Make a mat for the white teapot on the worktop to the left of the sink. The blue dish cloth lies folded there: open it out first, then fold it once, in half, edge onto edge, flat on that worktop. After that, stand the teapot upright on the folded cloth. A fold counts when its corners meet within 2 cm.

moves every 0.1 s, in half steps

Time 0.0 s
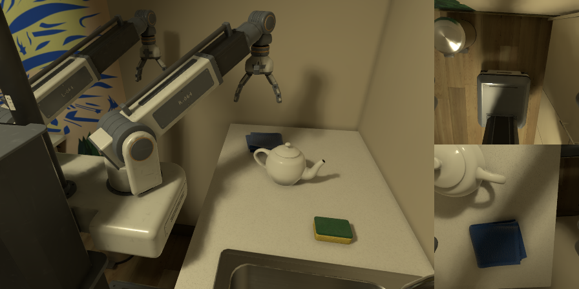C530 R533587478499600500402499518126t500425646i512574647m488574647e516536462 L429589550500600500598500481126t500575645i512426647m488426647e417535529

R498498498 L498498498
R508506489501518504500
R523520476504544511500
R537530464507564518500
R540534461506570520500
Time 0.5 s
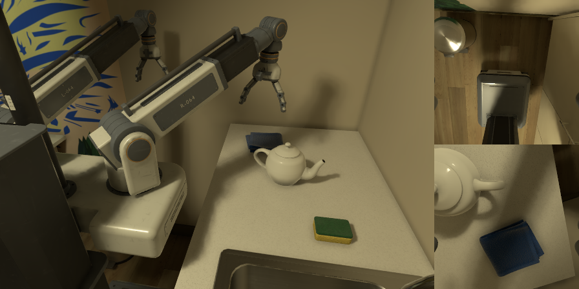C530 R538592473491600505413490548126t500425646i512574647m488574647e523539458 L429589550500600500598500481126t500575645i512426647m488426647e417536529

R540532459504570519500
R538530459504570521500
R539530457504570521500
R537530456504568521500
R537526454502568523500
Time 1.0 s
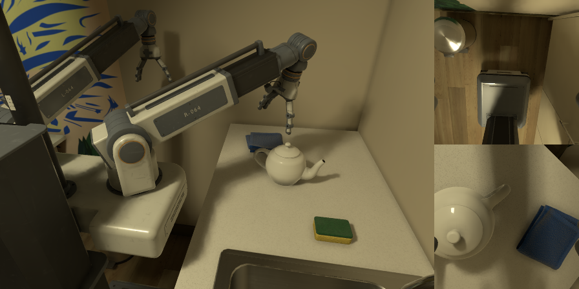C530 R548601463479596518460475588126t500425646i512574647m488574647e538547443 L429589550500600500598500481126t500575645i512426647m488426647e417536529

R538524452501568525500
R538524450501568525500
R536524448501568527500
R537522446501568529500
R535520444501566529500
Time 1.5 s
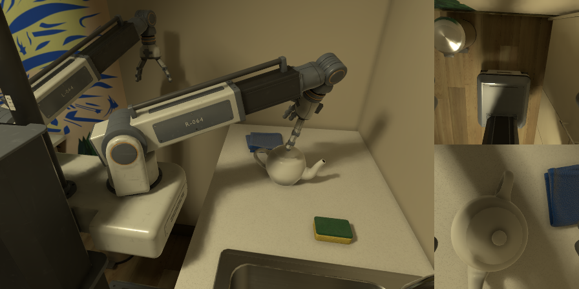C530 R558607450471590534524472593126t500425646i512574647m488574647e550556426 L429589550500600500598500481126t500575645i512426647m488426647e417536529

R536520442500566531500
R534518439500564533500
R532518437499564535500
R532516437500564533500
R524512452499548524500
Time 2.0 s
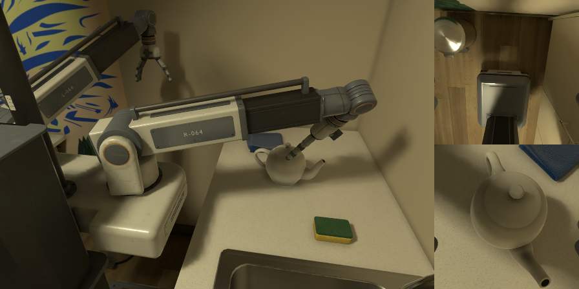C530 R567612435470581551576487564126t500425646i512574647m488574647e560564405 L429589550500600500598500481126t500575645i512426647m488426647e417536529

R511504476500524512500
hold
hold
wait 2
R496496499
R496494499
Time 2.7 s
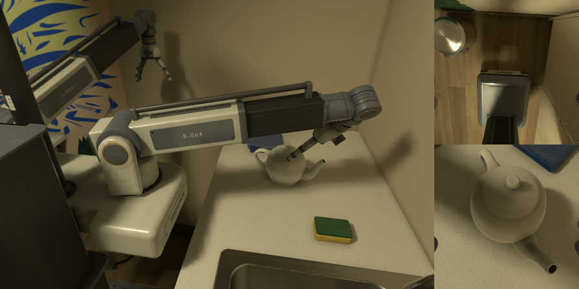C530 R567612434471580553580490560126t500425646i512574647m488574647e560566401 L429589550500600500598500481126t500575645i512426647m488426647e417536529

hold
hold
R496496497
Rt500498499i500502499m500502499
Rt500490494i500510495m500510495
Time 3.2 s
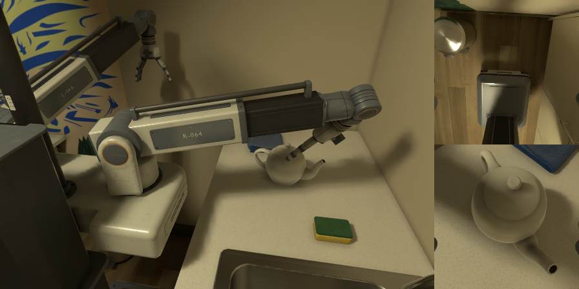C530 R567612434471580553579490560126t500424645i512575646m488575646e560565401 L429589550500600500598500481126t500575645i512426647m488426647e417536529

Rt500481487i500520488m500520488
Rt500477482i500524484m500524484
Rt500482485i500520486m500520486
Rt500490491
hold
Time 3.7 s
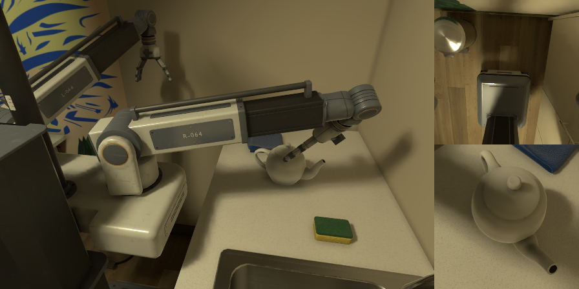C530 R567612434471580553579490560126t500399626i512602629m488602629e560565401 L429589550500600500598500481126t500575645i512426647m488426647e417536529

hold
R497502504t500500501i500499501m500499501
R490522519t500509508i500489506m500489506
R481546533t500512510i500487508m500487508
R478558541t500506505i500499501m500499501
R478558541t500506504i500496503m500496503
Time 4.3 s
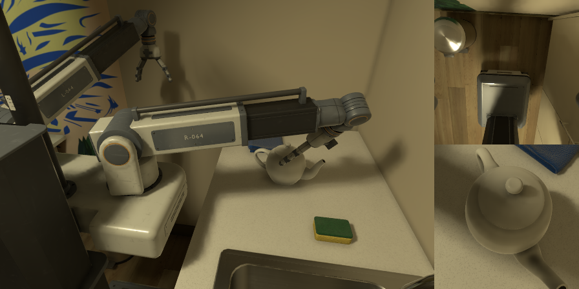C530 R565620439471580553579490560126t500407634i512593635m488593635e558572405 L429589550500600500598500481126t500575645i512426647m488426647e417536529

R479552537t500503502i500497502m500497502
R479548533t500503502i500497501m500497501
R480544531t500501502i500498501m500498501
R480542531t500503502i500494504m500494504
R480542529t500510505i500488507m500488507
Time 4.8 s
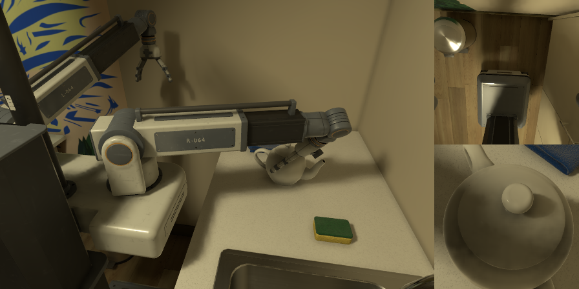C530 R560633448471580552580490560126t500411637i512589637m488589637e553583413 L429589550500600500598500481126t500575645i512426647m488426647e417536529

R483538525t500501500i500499501m500499501
R489524516t500497499
hold
R498498500
hold
Rt500507504i500495503m500495503
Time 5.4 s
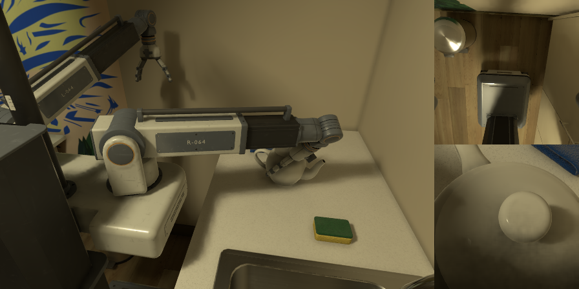C530 R558639452471580553580490560126t500411637i512588638m488588638e551588416 L429589550500600500598500481126t500575645i512426647m488426647e417536529

Rt500508505i500494504m500494504
Ri500494504m500494504
Rt500504503i500495503m500495503
Rt500504502i500495503m500495503
Rt500499499i500495503m500495503
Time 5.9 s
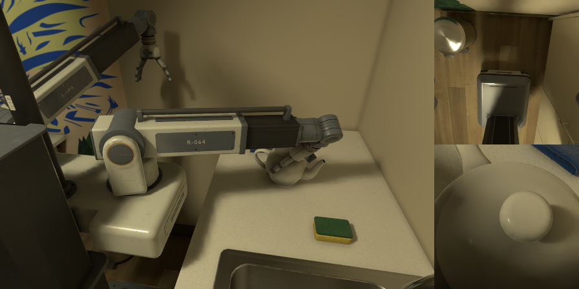C530 R558639452471580553580490560126t500420643i512580643m488580643e551588415 L429589550500600500598500481126t500575645i512426647m488426647e417536529

Ri500495503m500495503
Ri500495503m500495503
Ri500501500m500495502
Rt500509504i500493502m500493502
Rt500519507i500485504m500486504
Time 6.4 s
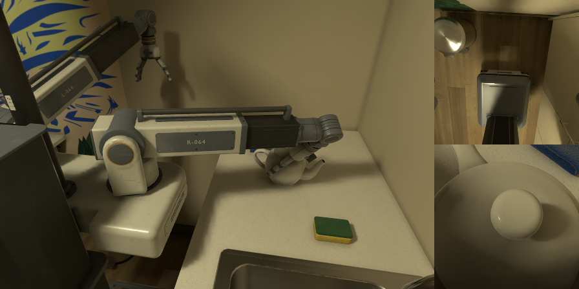C530 R558639452471580553580490560126t500421643i512574646m488573646e551588415 L429589550500600500598500481126t500575645i512426647m488426647e417536529

Rt500527508i500478506m500480505
Ri500482505m500480505
Rt500528508i500478506m500475506
Rm500474506
hold
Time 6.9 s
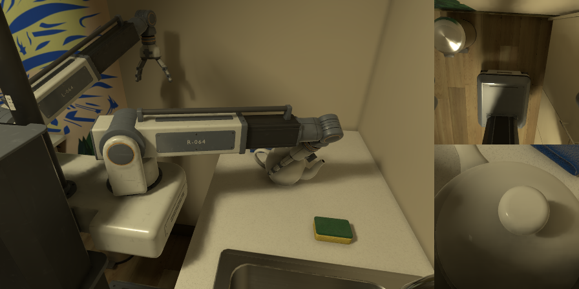C530 R558639452471580552580490560126t500424644i512572647m488573646e551587416 L429589550500600500598500481126t500575645i512426647m488426647e417536529

Ri500478505
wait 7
R496492497
R496484497
R498470500
R505460497502502498500
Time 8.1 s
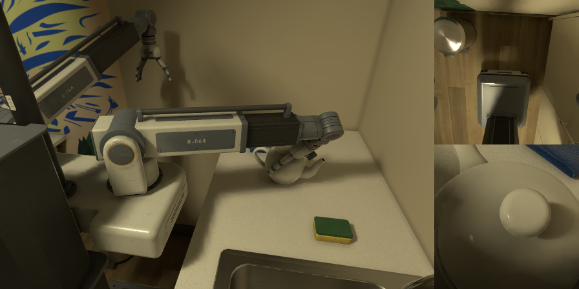C530 R558636452471580552580490560126t500423644i512571647m488572647e551586416 L429589550500600500598500481126t500575645i512426647m488426647e417536529

R530466492502514498500
R560478483500526500500
R579486481500534500500
R583490479500536498500
R581492481500536498500
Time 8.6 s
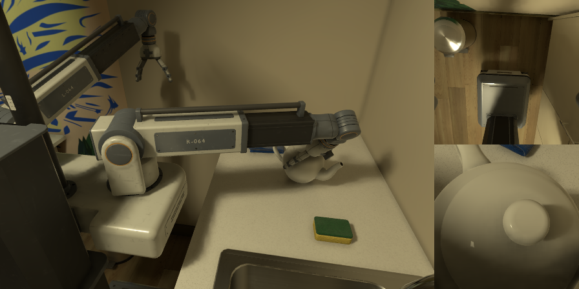C530 R575633448485580558592490538126t500423644i512569647m488570648e559583411 L429589550500600500598500481126t500575645i512426647m488426647e417535529

R579492481500536498500
R579492483500536500500
R579492481500536500500
R581492481500536498500
R579492483500536498500
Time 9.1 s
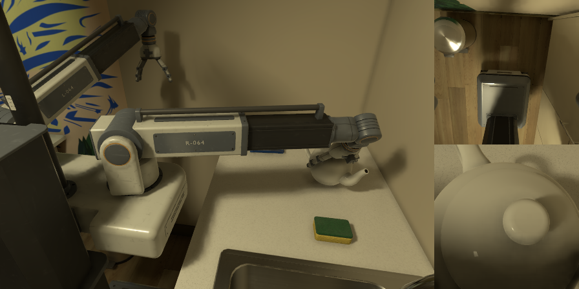C530 R597633444503580560599490508126t500423644i512569647m488570648e569583406 L429589550500600500598500481126t500575645i512426647m488426647e417535529

R579492483500536498500
R575496482500534498500
R554510486500524498500
R526524493500514498500
R507526497
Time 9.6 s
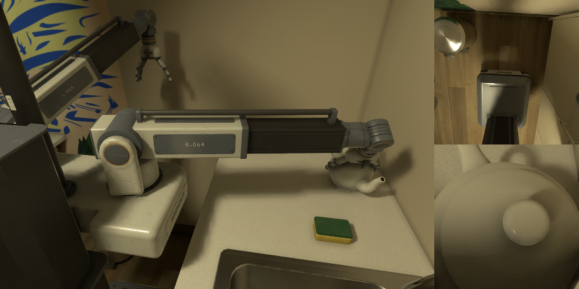C530 R611637441516580558599490486126t500423644i512569647m488570648e577585404 L429589550500600500598500481126t500575645i512426647m488426647e417536529

R498518498
R496510497498500500500
Rt500526507
hold
hold
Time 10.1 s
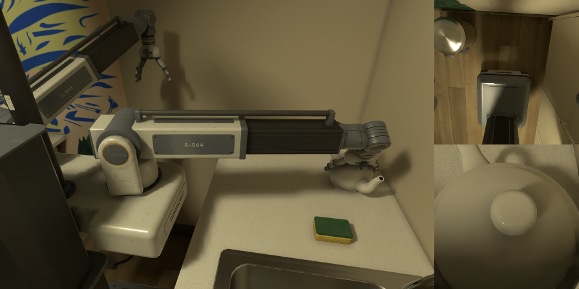C530 R611637441517580558598488486126t500423644i512569647m488570648e576587404 L428589550500600500598500481126t500575645i512426647m488426647e417536529

R500512498t500520506i500486504m500482504
Rt500506503i500495502m500494502
R500510498t500499500i500501500m500501500
Rt500499500i500502500m500503500
Rt500499499i500503499m500504499
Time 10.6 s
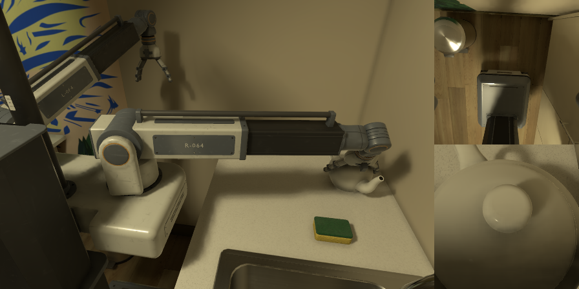C530 R611638441517580558598489486126t500419643i512572647m488573647e576588404 L429589550500600500598500481126t500575645i512426647m488426647e417536529

Rt500498499i500504499m500504498
Rt500491493i500514492m500511493
Rt500481486i500522486m500519488
Rt500487490i500517489m500517489
Rt500495495
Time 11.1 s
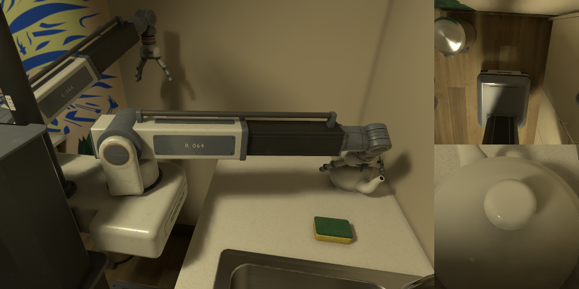C530 R611639441517580558598489486126t500403631i512592635m488591636e576588404 L429589550500600500598500481126t500575645i512426647m488426647e417535529

Rt500501500
hold
Rt500501501
hold
R498494498
R497490495
R495482493
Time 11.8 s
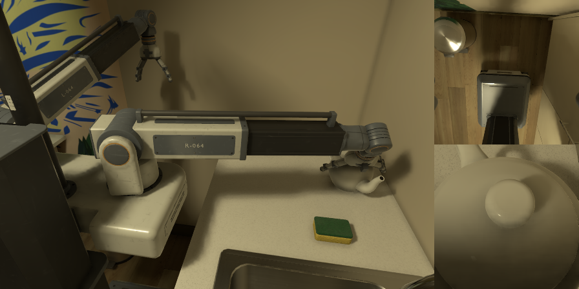C530 R611638440517580558599490486126t500405632i512594634m488593634e576588404 L429589550500600500598500481126t500575645i512426647m488426647e417536529

R493466484
R492448478
R492434476
R492428478
R494422480
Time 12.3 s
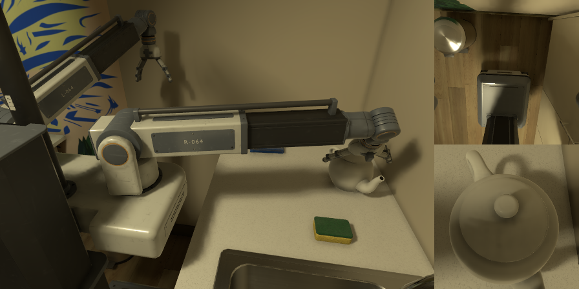C530 R610624436517580558598489486126t500405632i512594634m488593634e575577400 L429589550500600500598500481126t500575645i512426647m488426647e417536529

R494414487
R496410491
R495416493
R497444495
hold
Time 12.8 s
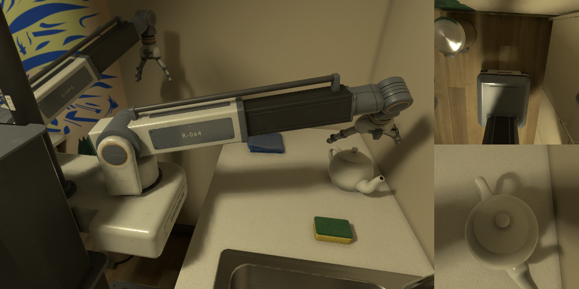C530 R609607434517580558598489486126t500405632i512594634m488593634e574561398 L429589550500600500598500481126t500575645i512426647m488426647e417536529

hold
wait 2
R496496499
Rt500503502i500497502m500497502
Rt500509507i500491506m500491506
Rt500515511i500485510m500485510
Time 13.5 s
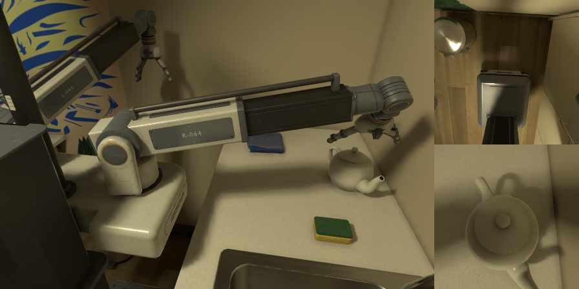C530 R609607434516580558599489486126t500408635i512591636m488591636e574561398 L429589550500600500598500481126t500575645i512426647m488426647e417536529

Rt500517510i500484510m500484510
Rt500512507i500488507m500488507
hold
hold
hold
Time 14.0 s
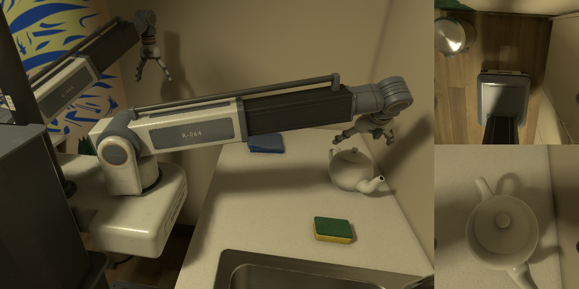C530 R609607434516580558599489486126t500425645i512575646m488574646e574561398 L429589550500600500598500481126t500575645i512426647m488426647e417536529

R476496552493508513500t500504500i500495500m500495500 L502506492500530500500t500496500i500504500m500504500
R453496605485516528500t500512500i500487500m500487500 L507516483500560500500t500488500i500512500m500512500
R439494639479520533500i500487500m500487500 L512522480500576500500t500488500i500512500m500512500
R436494634480520531500t500510500i500488500m500488500 L512522480500578500500t500490500i500511500m500511500
R430492629478520528500t500507500i500488500m500488500 L510520478500578500500t500493500i500511500m500511500
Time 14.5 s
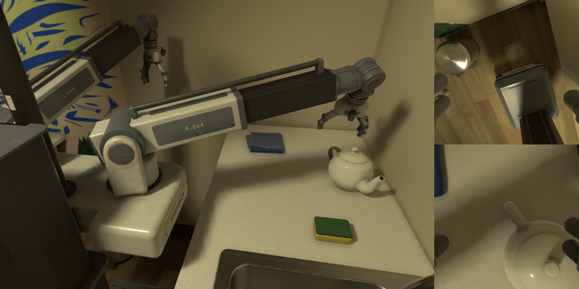C530 R599607458506588546596507475105t500437646i512560647m488560647e571556424 L431593546500600500579500438106t500562646i512439647m488439647e419539525

R423494626477522526500t500506500i500488500m500488500 L508522477500578500500t500495500i500511500m500511500
R417498623475524522500t500505499i500488500m500488500 L508522479500578498500t500495500i500511500m500511500
R412504620474526517500t500506499i500495500m500495500 L510522480500578498500t500494500i500511500m500511500
R409510615473526513500t500508500i500495500m500495500 L510520478500578500500t500492500i500511500m500511500
R406518610472528509500t500509500i500496500m500496500 L510520478500578500500t500492500i500511500m500511500
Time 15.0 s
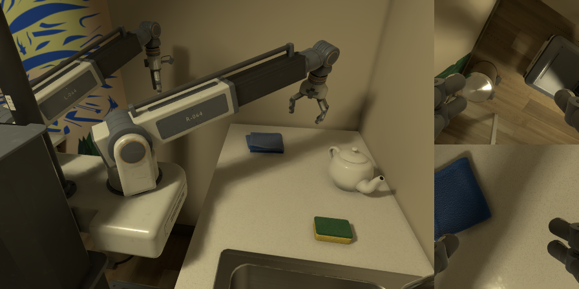C530 R578608488496597525586516452082t500447645i512547647m488546647e559553461 L434599541500600500521500402080t500553646i512456647m488456647e421545520

R401530603473528505500t500501500i500499500m500499500 L508520479500576500500t500491500i500512500m500512500
R398540598474528499500t500505500i500493500m500493500 L508520479500576500500t500491500i500512500m500512500
R397550592476528495500t500501500i500499500m500499500 L508520477500578500500t500491500i500512500m500512500
R405552584478526496500t500504500 L508520477500574500500t500491500i500513500m500513500
R437534551486518497500t500504500i500498500m500498500 L505512485500548500500t500489500i500506500m500506500
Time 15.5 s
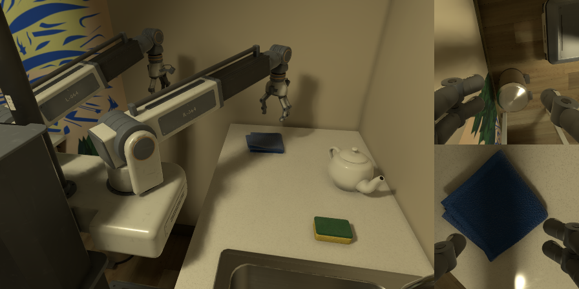C530 R554619513499600503572502430072t500453646i512542647m488542647e537561493 L437605536500600500456500410049t500540646i512473647m488473647e423550515

Rt500511499i500491499m500492499 Lt500488500i500506500m500506500
R496498499t500501500i500501500m500501500 Lt500487500
Lt500497499i500504499m500504499
Lt500490497i500508498m500508498
Lt500496499i500501499m500501499
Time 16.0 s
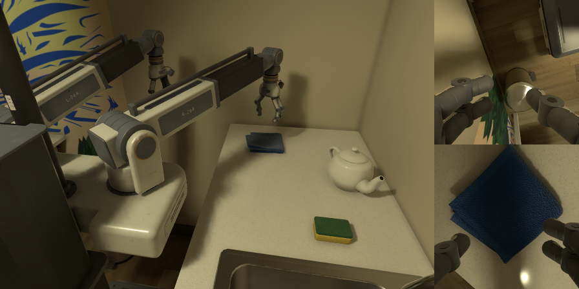C530 R550622515500600500569500428068t500457645i512542647m488542647e534563497 L437606535500600500448500414030t500527646i512480647m488480647e423550514

R501496496 L496496497t500491498i500504499m500504499
L496494497t500500501i500496501m500496501
hold
hold
hold
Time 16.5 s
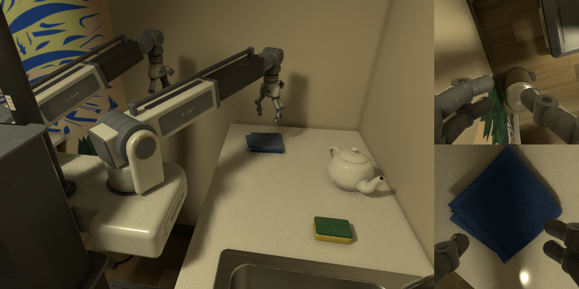C530 R551621515500600500569500428070t500456645i512543647m488543647e534563497 L437606535500600500449500414025t500522645i512480646m488480646e423550514

R498532498
R498570498
R496592497
R496588497
R496576497
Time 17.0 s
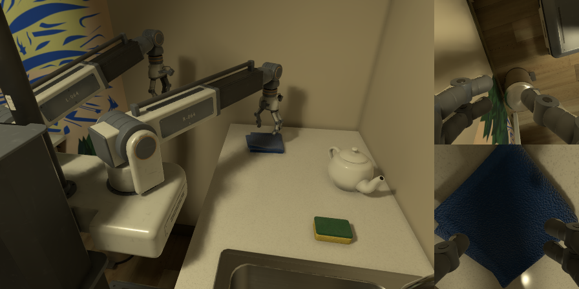C530 R551638515500600500569500428070t500456645i512543647m488543647e534577496 L437606535500600500449500414026t500522645i512479647m488479647e423550514

R498560498
R498546500
R498536498
R498518498
R498504498
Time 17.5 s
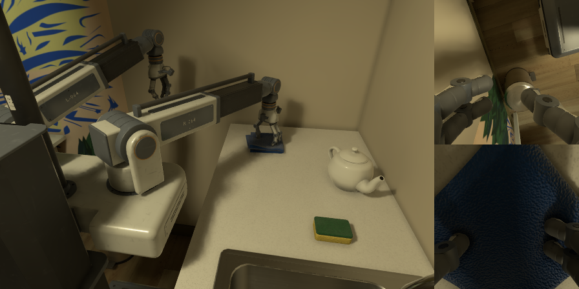C530 R551650515500600500569500428070t500456645i512543647m488543647e534587496 L437606535500600500449500414026t500522645i512479647m488479647e423550514

hold
hold
R483500481500480500500
R468500463500462500500
R458498451500452500500
R458498451498450500500t500501500
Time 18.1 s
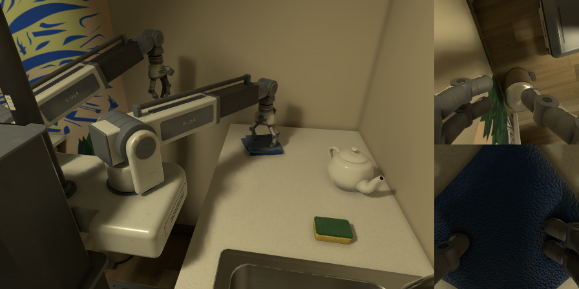C530 R546650510500600501583500444070t500456645i512543646m488543646e529587491 L437606535500600500449500414026t500522645i512479647m488479647e423550514

R460498452498450500500m500501500
R460498454500450500500
R467492461500458502500
R475480471500470502500 L498498498
R485458485500484500500t500499500
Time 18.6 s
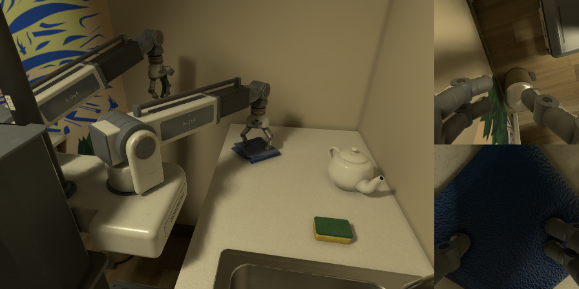C530 R537648500500600500598500478070t500457645i512543646m488543646e521586481 L437606535500600500449500414026t500522645i512479647m488479647e423550514

R485440493
R473428505
R455424514
R439424519
R433426518
